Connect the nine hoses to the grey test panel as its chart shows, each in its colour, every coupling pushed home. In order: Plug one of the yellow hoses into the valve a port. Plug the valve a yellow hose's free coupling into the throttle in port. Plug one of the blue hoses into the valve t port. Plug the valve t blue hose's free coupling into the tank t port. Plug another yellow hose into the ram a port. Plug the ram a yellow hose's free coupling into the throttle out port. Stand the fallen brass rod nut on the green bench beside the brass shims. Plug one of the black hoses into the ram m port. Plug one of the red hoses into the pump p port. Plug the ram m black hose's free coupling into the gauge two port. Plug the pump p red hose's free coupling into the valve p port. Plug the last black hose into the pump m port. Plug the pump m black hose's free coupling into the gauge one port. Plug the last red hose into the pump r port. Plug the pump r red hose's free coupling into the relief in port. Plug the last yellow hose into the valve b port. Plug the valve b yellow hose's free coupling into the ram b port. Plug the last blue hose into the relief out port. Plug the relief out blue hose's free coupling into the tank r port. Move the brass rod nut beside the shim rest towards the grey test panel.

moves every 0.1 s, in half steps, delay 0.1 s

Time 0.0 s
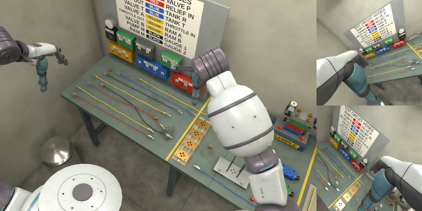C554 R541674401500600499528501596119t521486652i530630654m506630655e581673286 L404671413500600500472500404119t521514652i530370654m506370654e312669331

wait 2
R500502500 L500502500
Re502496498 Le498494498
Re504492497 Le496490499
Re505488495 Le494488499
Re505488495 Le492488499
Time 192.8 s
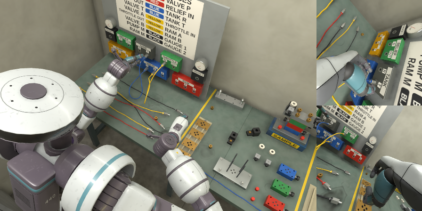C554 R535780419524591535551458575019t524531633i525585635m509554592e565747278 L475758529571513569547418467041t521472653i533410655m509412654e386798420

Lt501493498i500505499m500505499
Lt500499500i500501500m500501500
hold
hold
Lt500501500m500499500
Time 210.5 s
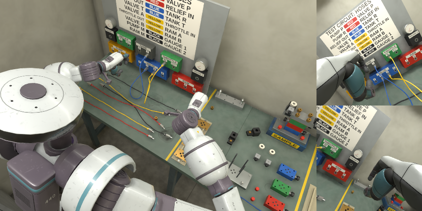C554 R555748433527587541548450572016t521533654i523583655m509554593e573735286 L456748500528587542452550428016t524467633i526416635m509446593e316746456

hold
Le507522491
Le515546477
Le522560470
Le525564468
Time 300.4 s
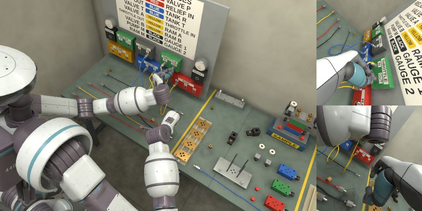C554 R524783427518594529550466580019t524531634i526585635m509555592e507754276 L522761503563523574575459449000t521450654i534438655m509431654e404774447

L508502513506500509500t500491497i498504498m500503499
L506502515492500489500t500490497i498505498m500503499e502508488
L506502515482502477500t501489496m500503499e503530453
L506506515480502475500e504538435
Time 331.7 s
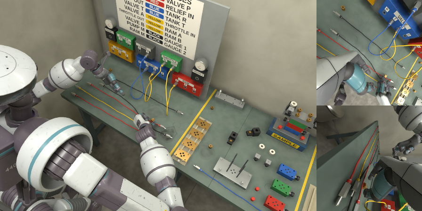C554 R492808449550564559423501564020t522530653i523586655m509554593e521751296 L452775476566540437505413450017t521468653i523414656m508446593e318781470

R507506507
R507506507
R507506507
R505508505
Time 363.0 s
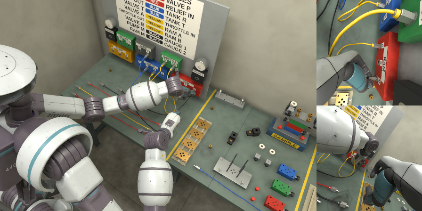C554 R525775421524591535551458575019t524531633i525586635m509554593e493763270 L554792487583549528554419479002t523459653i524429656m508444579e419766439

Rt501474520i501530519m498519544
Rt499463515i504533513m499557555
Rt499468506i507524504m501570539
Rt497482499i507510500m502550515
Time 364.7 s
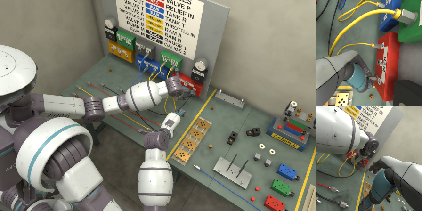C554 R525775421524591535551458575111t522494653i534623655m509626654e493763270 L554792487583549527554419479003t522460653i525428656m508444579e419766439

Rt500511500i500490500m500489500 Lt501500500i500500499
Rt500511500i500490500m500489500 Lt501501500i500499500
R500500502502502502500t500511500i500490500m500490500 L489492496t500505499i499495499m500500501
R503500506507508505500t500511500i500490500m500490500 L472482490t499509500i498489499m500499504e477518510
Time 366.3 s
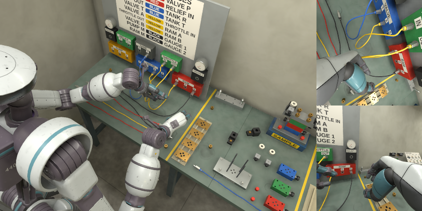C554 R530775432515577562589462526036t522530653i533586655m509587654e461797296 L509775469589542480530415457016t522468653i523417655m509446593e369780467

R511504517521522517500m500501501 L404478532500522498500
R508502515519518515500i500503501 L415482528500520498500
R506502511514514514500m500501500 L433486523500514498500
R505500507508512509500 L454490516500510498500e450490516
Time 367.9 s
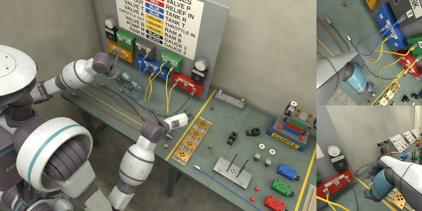C554 R534775439516563576598483493037t522529653i533587655m509587655e446805316 L474767478583538459516414452016t522468653i523417655m509446593e335777476

R509500519522518521500e502504528 L405482529499520496500
R509502521522520523500e512502522 L402480530499520496500
R509502521522522523500e519498519 L407478529499520496500
R511500518522520523500e512500526 L427484522500516498500
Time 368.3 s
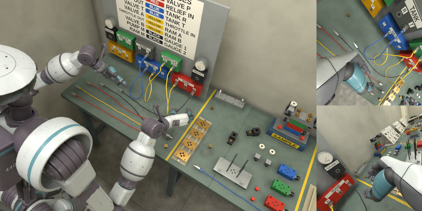C554 R536775444518554582598500478037t522529653i533587655m509587655e448806320 L454763484577536448507413451016t522468653i523417655m509446593e315772478

R511502518522518523500e510502527 L450490516500512498500
R509504521522518523500e509502529 L475496508
R510502523522518525500e514498526
R509502521522516525500e514498526
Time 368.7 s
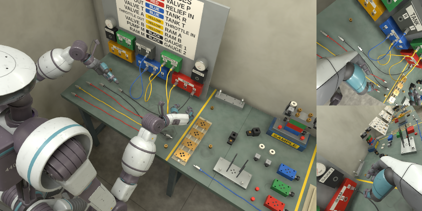C554 R538775448522543587592522466037t522529653i533587655m509587655e450806325 L444761486574535443502413450016t522468653i523417655m509446593e304768479

R511502520522516525500e520498521
R509504521522516525500e518498521
R509500521522514525500e521496519
R509502521522514525500e518496521
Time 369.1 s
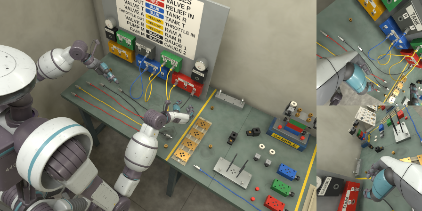C554 R540775453525533591581545461037t522529653i533587655m509587655e454805330 L444761486574535442502413450016t522468653i523417655m509446593e304768479

R509502521522516525500e519494519
R509500521523516527500e518494521
R509502521523514527500e521494517
R510506523522514525500e504500528
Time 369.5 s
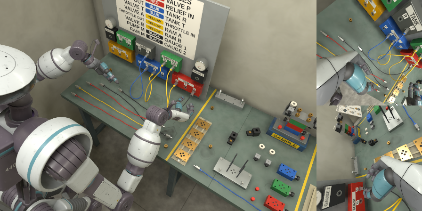C554 R543775457531523592565566462037t522529653i533587655m509587655e457804335 L444761486574535442502413450016t522468653i523417655m509446593e304767479

R513508528520514523500e485504547
R517524544517512520500e481504558
R525538557512508514500e487500557
R528548558507504507500e495496547
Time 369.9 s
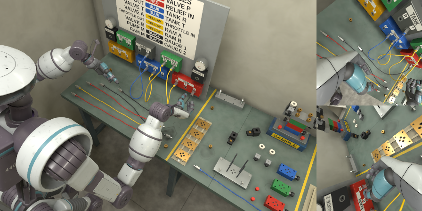C554 R546778465537515592550580467037t522529653i533587655m509587655e456805343 L444761486574535442502413450016t522468653i523417655m509446593e304768479

R527544554502502502500e502494538
R523540543e505496530 L500500500
R517530532e506496523
R509518517e504498512
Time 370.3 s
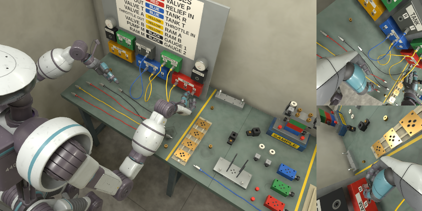C554 R551787476537514592548582468037t522529653i533587655m509587655e456804352 L444761486574535442502413450016t522468653i523417655m509446593e304768479

Re501498504
hold
hold
R496508503503500508500
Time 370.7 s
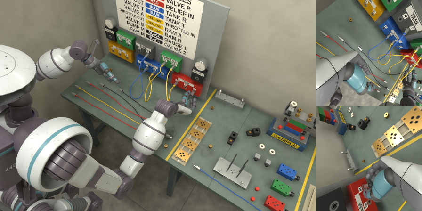C554 R552788477537514592548582468037t522529653i533587655m509587655e456803354 L444761486574535442502413450016t522468653i523417655m509446593e304767479

R495512505508500513500
R493516507511500517500
R495516509511500517500
R501512518506500511500e502498514
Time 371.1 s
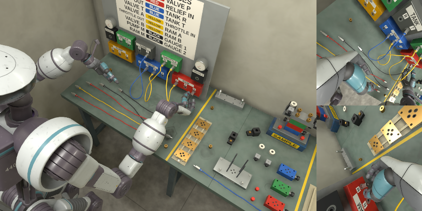C554 R551791478537512592541587472037t522529653i533587655m509587655e454804355 L444761486574535442502413450016t522468653i523417655m509446593e304767479

R506508525503500506500e511494518
R507504519
R501502508
hold
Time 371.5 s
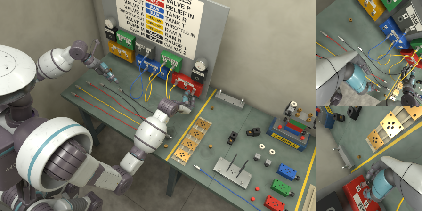C554 R552793483536511593536590475037t522529653i533587655m509587655e455803358 L444761486574535442502413450016t522468653i523417655m509446593e304767479

hold
hold
hold
Rt500503501i500496500m500496500
Rt500504501i500494500m500495500
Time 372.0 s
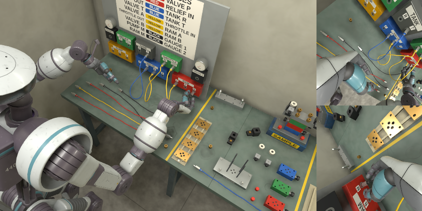C554 R551793483536511593536590475037t522529653i533587655m509587655e455803358 L444761486574535442502413450016t522468653i523417655m509446593e304768479

Rt500505500i500494500m500495500
Rt500506500i500494500m500495500
Rt500505500i500494500m500495500
Rt500505500i500494500m500495500
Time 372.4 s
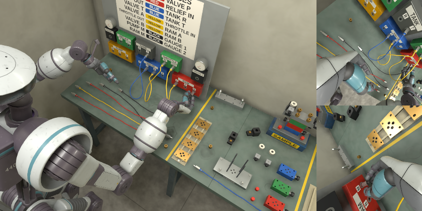C554 R551793483536511593536590475023t522536653i534579655m509580655e455803358 L444761486574535442502413450016t522468653i523417655m509446593e304768479

Rt499505500i500494500m500495500
Rt499505500i500494500m500495500
Rt500505500i500493500m500495500
Rt500505500i500493500m500494500
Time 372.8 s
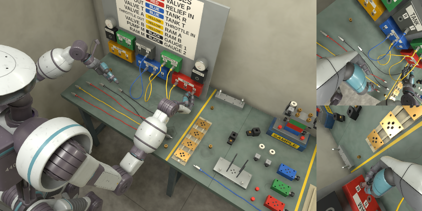C554 R551793483536511593536590475012t521541654i534573655m509574655e455803358 L444761486574535442502413450016t522468653i523417655m509446593e304768479

Rt500506500i500493500m500494500
Rt500506500i500495499m500494500
Rt500506500m500498500
Rt501507498i499494498m500497498
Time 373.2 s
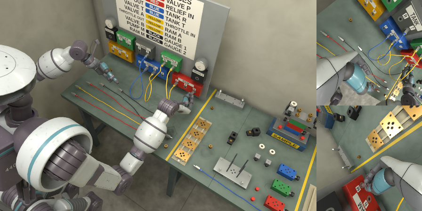C554 R551793482536511593536590475000t521547654i534565655m509568656e455803358 L444761486574535442502413450016t522468653i523417655m509446593e304768479

Rt502519492i497489496m499491494
Rt504530485i495484493m499485491
Rt504534484i494480492m498483492
hold
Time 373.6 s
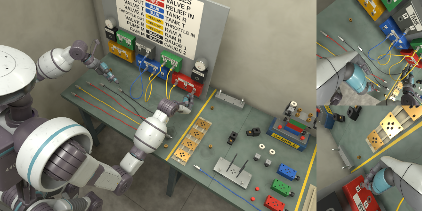C554 R552793482536511593536590475000t522552652i534565655m509563652e455803358 L444761486574535442502413450016t522468653i523417655m509446593e304768479

R499502504t504529487m500490496
R503504504t504520491i493486494m502496498
Rt503515493i494489495m502498499
R505504505t501511495i495489495m500498499
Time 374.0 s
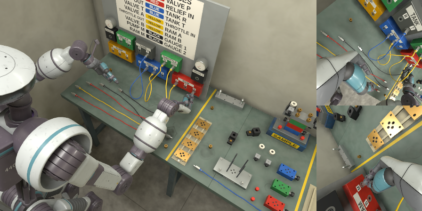C554 R551792483536511593537590475000t522560650i535562655m507557650e455803359 L444761486574535442502413450016t522468653i523417655m509446593e304768479

R505504507503500508500t502507497i497490496m501500500
R507504507509500517500t501504499i496492497m501501501
R509504507514500522500t501505498
R509504509516500524500t500506498i495490497
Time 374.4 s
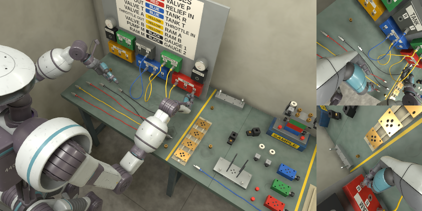C554 R552792483536510593529593479000t523559650i536562655m508557650e455803360 L444760486574535442502413450016t522468653i523417655m509446593e304768479

R510504511508500511500t501508497e509496507
R508504513492498491500i496490496m500499500
R506504513484498476500t501510496i496489496
R506504515481500473500
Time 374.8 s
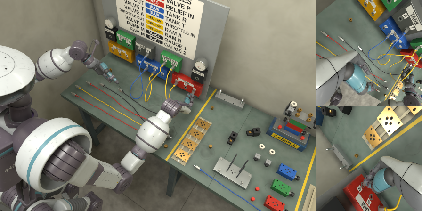C554 R552792483535509593528594480000t522559650i535562655m508556650e455802360 L444760486574535442502413450016t522468653i523417655m509446593e304768479

R506504515482500475500t501512495i495489496
R509504517482500477500i495488495m500499499
R511504517492500489500t502513494m500498499e513496504
R513506516508500509500t502514494i495487495
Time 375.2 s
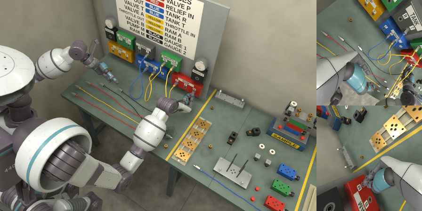C554 R552792484537514592544584469000t522559650i535562655m508556650e456802360 L444760486574535442502413450016t522468653i523417655m509446593e304768479

R515506518516498522500t502511496i496489496m500499500
R515506518519498527500t501507497i496491496m500502501
R515506520510500515500t501502499i497493497m501504502
R514506522495500495500t500497501i497496498m501505503
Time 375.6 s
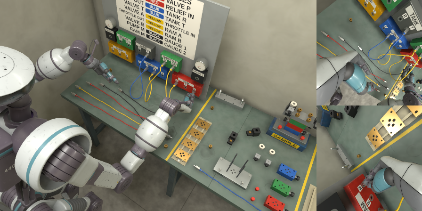C554 R553792484536510593531593479000t522559650i535561655m507556650e456802361 L444760485574535443502413450016t522468653i523417655m509446593e304768479

R514508522490498487500i498496499
R514506522495498493500m501506504
Re515496504
hold
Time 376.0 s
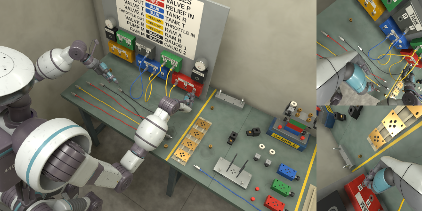C554 R553792484536511592536590475000t522558650i535561655m508556650e456802361 L444760485574535443502413450016t522468653i523417655m509446593e304768479

hold
Rt500498501
R515508520508498511500
R517508520515498520500
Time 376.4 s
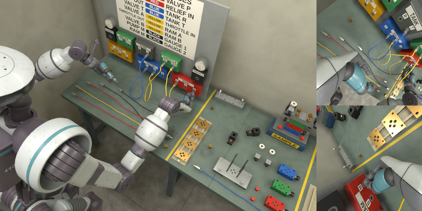C554 R553792484536511592535590475000t522558650i535561655m508556650e457802361 L444760485574535443502413450016t522468653i523417655m509446593e304768479

R517510520516498524500
R515510520511500518500m501506503
R515508520500500502500t499500501
R514508522492498485500t500501500i498497499m501506503
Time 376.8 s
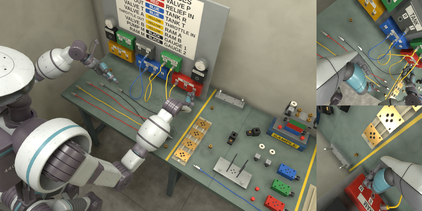C554 R553791485536508593522596484000t522556651i534560654m508556650e456802363 L444760485574535443502413450016t522468653i523417655m509446593e304768479

R512506524486498476500t500502500m501505503e518494499
R514506524482498475500t500503499i498496498
R514506524482498475500t500503499i497494498
R513508518486498478500t500504499m501504502
